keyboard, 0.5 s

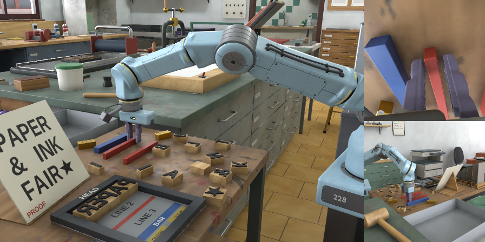R -152 368 1004, 0 100 -1, 88 -1 -48, 20. Base. Camera 388, 0 30 95, 100 0 0

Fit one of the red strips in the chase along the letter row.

> d2 f2 s1 x12
